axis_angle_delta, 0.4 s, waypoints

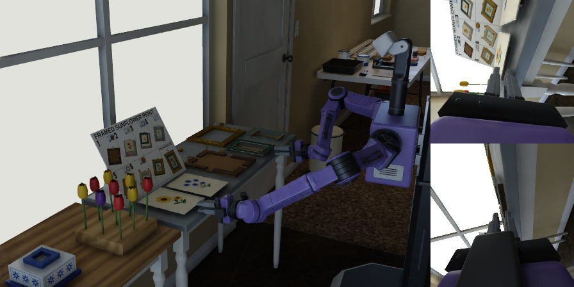R 554 -100 21, 98 -10 -15, -15 2 -99, 14. L 651 567 21, 98 -11 -15, -14 2 -99, 15. Base. Camera -39 2163 881, 35 -87 -34, -93 -37 0

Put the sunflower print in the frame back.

right position: 0.0 0.0 0.0
left position: 2.5 -0.2 0.0; rotation: 0.63 0.06 0.77 0.1
base: 0.0 0.0 0.0
